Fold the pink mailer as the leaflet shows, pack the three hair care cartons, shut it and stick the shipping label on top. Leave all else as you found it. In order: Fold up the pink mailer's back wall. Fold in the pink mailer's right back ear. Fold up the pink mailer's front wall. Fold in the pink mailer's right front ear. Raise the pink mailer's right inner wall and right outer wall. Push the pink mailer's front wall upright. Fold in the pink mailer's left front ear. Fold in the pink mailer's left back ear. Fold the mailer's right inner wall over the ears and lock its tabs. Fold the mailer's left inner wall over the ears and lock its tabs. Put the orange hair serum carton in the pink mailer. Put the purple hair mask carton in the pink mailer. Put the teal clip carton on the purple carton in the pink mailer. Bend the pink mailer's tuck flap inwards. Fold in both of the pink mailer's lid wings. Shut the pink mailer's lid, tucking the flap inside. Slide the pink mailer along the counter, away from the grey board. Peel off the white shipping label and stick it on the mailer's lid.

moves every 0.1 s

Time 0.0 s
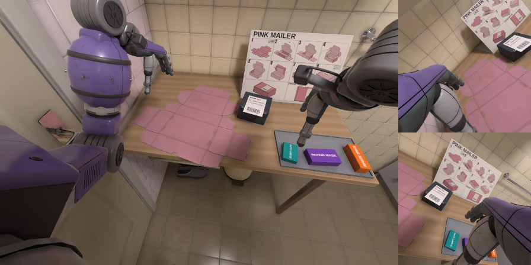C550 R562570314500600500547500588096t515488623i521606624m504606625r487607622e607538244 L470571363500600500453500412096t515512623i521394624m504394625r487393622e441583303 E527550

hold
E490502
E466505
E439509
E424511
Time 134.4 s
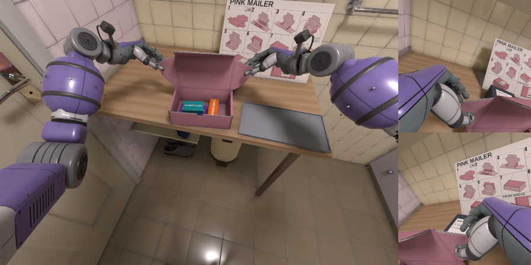C553 R542576372424561520525500597025t515527624i521568625m504567625r487567621e600556269 L469576381579561502503500400025t515473624i521432625m504432625r487433621e428577287 E507553

Rt500505500i500496500m500495500r500495500 Lt500496500i500504500m500504500r500505500
R500500500i500496500m500495500r500495500 Lt500496500i500504500m500504500r500505500
Rt500504500i500495500m500495500 Lt500496500i500504500m500504500r500505500
Rt500505500i500495500m500495500r500495500 Lt500496500i500504500m500504500r500505500
Rt500505500i500495500m500495500r500495500 Lt500496500i500504500m500504500r500505500
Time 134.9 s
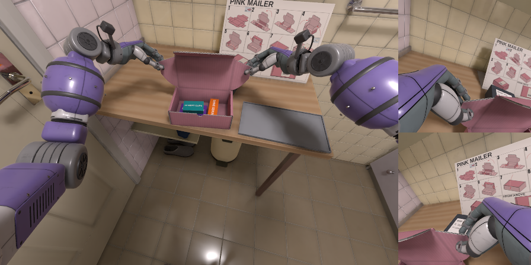C553 R542576372423561520525500597011t515534625i521561625m504559625r487560621e600556269 L469576381579561502503500400013t515467624i521438625m504438625r487441621e428577287 E507553

Rt500505500i500495500m500495500r500495500 Lt500496500i500505500m500504500r500505500
Rt500505500i500495500m500495500r500495500 Lt500495500i500505500m500504500r500505500
R500500499500501500500t500505500i500495500m500495500r500495500 L500500499500499500500t500495500i500505500m500504500r500505500
R498501494499508499500i500495500m500497500r500495500 L501501494500492500500t500495500i500505500m500504500r500504500
R496502489499515499500t500502499i500496500m500499499r500496500 L501501489500485500500t500495500i500505500m500505500
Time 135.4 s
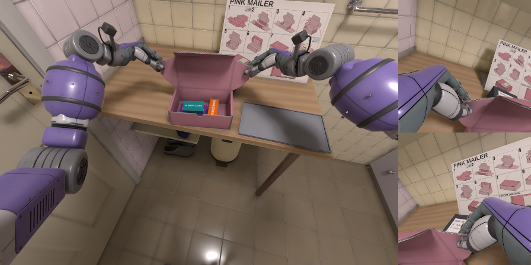C553 R542576371426562525533500594001t515538625i521554626m504555626r487553622e601556268 L469576379578562509511500401001t515461625i521445626m504443625r487448622e428579284 E507553

R495501486500518500500t500507498i500498499m500497498r500496500 L502500486500482500500t500499500i500502500m501500500r500501500
R494501487500519501500t501512496i500497498m500495498r500498499 L503501486500481500500t500494497i500502498m500501499r501502499
R491501488500520501500t502515494i500495497m501494497r501497499 L506501486500480500500t502489495i500504497m500502498r501503499
R489501488500519500500t502514495r501496498 L509501486500481500500t502487495i499505497m500504498r501504498
R487501488500519500500 L511501485500481499500
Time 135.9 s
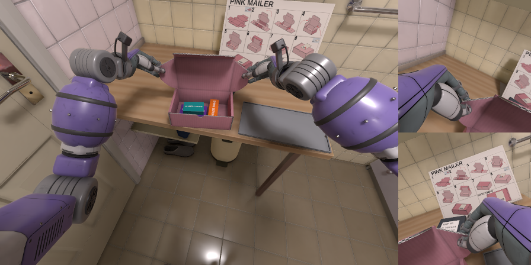C553 R539577365440562550564500577000t515540624i522554625m504554625r487551622e599564264 L470576373570562537546501411000t515458624i521445625m504443625r487447622e431590274 E507553

R485501488500519501500i499494498r501497499 L512502485500481499500t502490496i499506498r501505498
R482502489500519501500 L515503486499482500500i500507498
R479503489500519500500e471515514 L518504486499482500500r501503499e520509493
R474505490500518500500t500512496i499491497m500495498r500501500e466513517 L523505486500482500500e515506495
R472507490501515500500i499492497m500496499r499500500e464513515 L524507485501484499500e513505494
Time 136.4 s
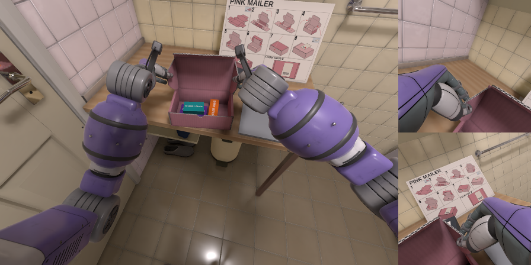C553 R531577360461561569587499550000t517540625i521556626m504552625r488549621e586572270 L477577365553561559574501433000t517459624i521443626m504446624r488451621e443596268 E507553

R479512487505510500500e477515502 L517512485505490499500t500490497m499500500r500499500e500508484
R488518484510504499500 L508517484511496499500e486511473
R492522484513501499500 L503521484513498498500e484513464
R494524485513501499500 L501523486513499498500
R496525488512501499500 L500524488512499498500
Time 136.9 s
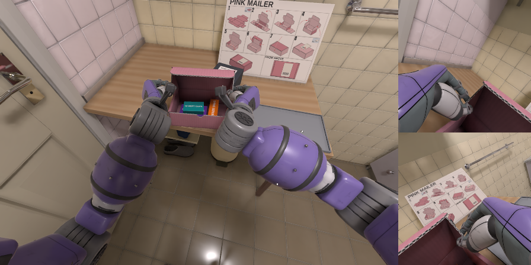C553 R527585352470544585591488539001t517540624i521558626m504554626r487549621e581581265 L479585357548544576580512442001t517459624i521442626m503446624r488450621e439602253 E507553

R497524489510500499500t498512496r501500500 L500524490511499498500
R497516494506499500500 L501517494506500499500t498490496m501501499
R497508499
L502504502500501501500
hold
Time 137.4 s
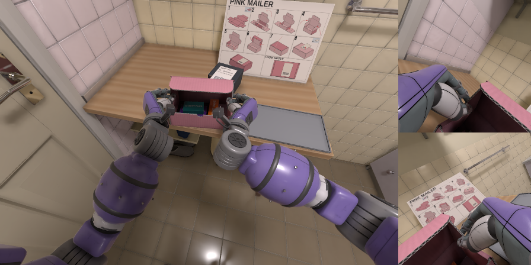C553 R527589350471537588592484537001t515540624i521558626m504554626r488549621e581585260 L478589355548536580581516444000t516459624i522442626m504446623r488450621e439604243 E507553

hold
R497503501t499509497i500492497m500496498 Lt499491497m500500501
R497503500t500503499i500497499m500499499 Lt499493498i499510497r500499500
Rt500499500i500501500m500501500r500501500 Lt498494498i499509497
Rm500501500r500502500
Rt500498500i500501500m500502500r500503500 Lt498495498m500499500r500499501
Rt500498500i500501500m500503500r500503500
